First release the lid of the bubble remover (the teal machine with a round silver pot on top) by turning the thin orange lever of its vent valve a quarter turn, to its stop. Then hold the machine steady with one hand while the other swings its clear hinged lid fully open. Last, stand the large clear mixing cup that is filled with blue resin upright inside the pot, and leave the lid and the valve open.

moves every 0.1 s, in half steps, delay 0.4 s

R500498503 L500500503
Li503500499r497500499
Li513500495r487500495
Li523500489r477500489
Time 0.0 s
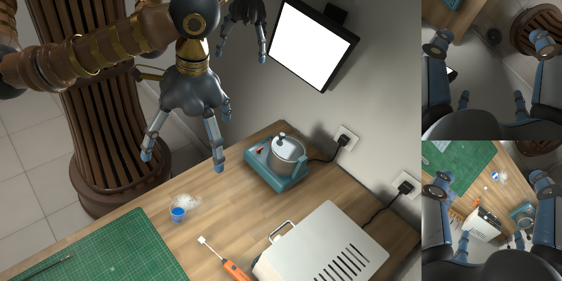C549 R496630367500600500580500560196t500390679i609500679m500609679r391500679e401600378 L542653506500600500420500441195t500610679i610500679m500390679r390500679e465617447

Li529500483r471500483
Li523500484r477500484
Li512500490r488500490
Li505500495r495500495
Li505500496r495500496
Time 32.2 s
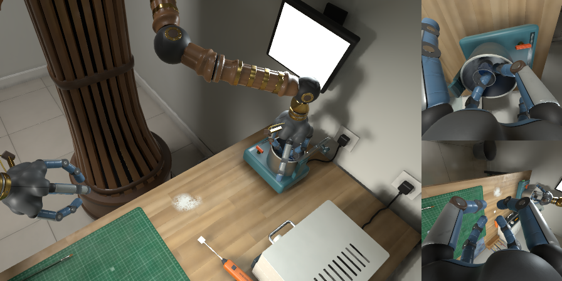C549 R423683361557571542582450473039t500471679i529500679m500529679r471500679e323662412 L584710426504600499406504533013t500517679i635500666m500484678r362500664e481624451

L500496503i501500499
L500486503
L501474502e505482494
L500460503
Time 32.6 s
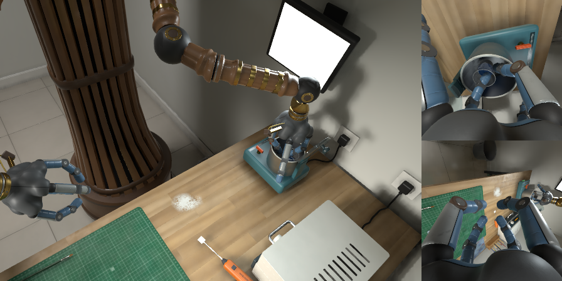C549 R423683361557571542582450473039t500471679i529500679m500529679r471500679e323662412 L584710426504600499406504533013t500517679i645500658m500483678r357500661e481624451

L498446504
L489430506
L479418512
L456416519501500502500e458464482
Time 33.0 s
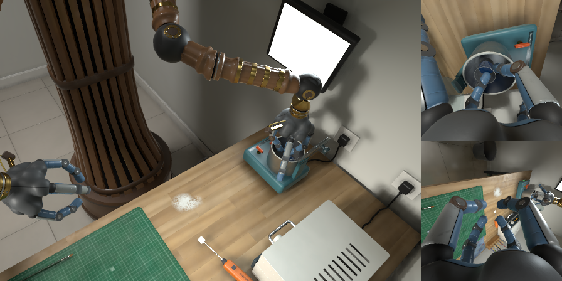C549 R423683361557571542582450473039t500471679i529500679m500529679r471500679e323662412 L584705426504600498406504532014t500517679i646500658m500483678r357500660e480621450

L438426525e444468483
L437438526e440478488
L446450524e451484492
L461464518
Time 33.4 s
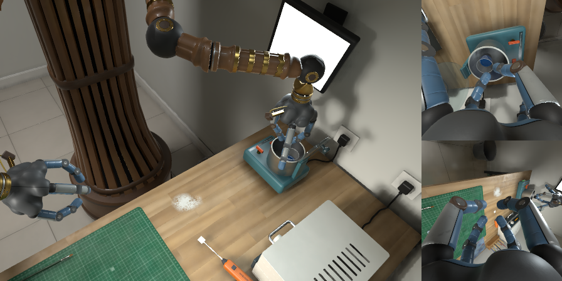C549 R424683361557571542582450473039t500471679i529500679m500529679r471500679e323662412 L580691427504600498406504533014t500517679i646500658m500483678r357500660e476616448

L476478511
L489490509
hold
hold
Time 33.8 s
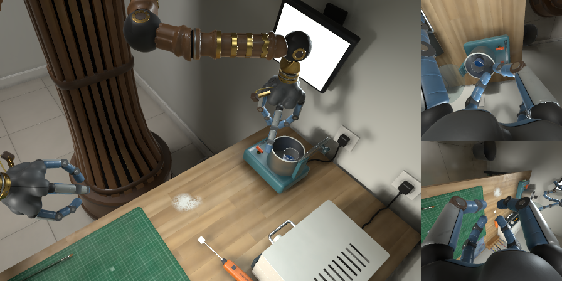C549 R423683361557571542582450473039t500471679i529500679m500529679r471500679e323662411 L567678432504600498406505533014t500517679i646500658m500483678r357500660e461610444

hold
hold
hold
hold
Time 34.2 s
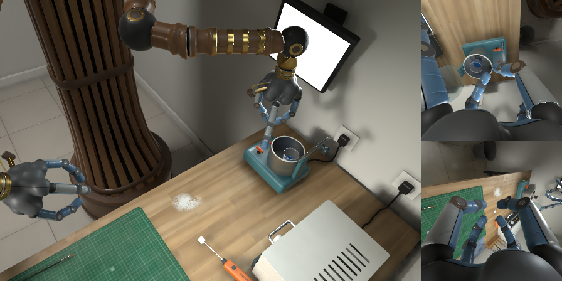C549 R424683361557571542582450473039t500471679i529500679m500529679r471500679e323662411 L565676432503600499406504533014t500517679i646500658m500483678r357500660e459610444

hold
hold
hold
hold
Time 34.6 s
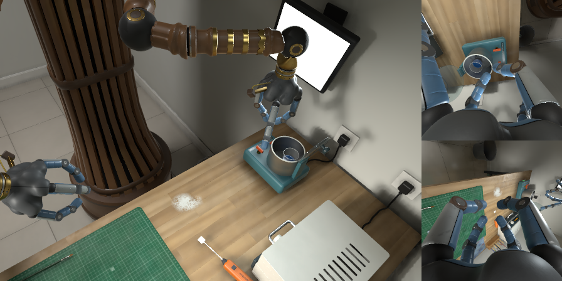C549 R423683361557571542582450473039t500471679i529500679m500529679r471500679e323662412 L565676432503600499405503533014t500517679i646500658m500483678r357500660e459610444

hold
hold
hold
hold
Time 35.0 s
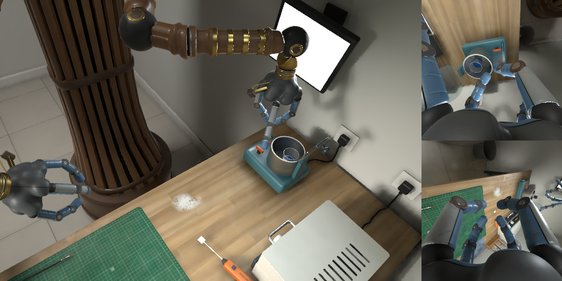C549 R423683361557571542582450473039t500471679i529500679m500529679r471500679e323662412 L565676432503600499405503533014t500517679i646500658m500483678r357500660e459610444

done
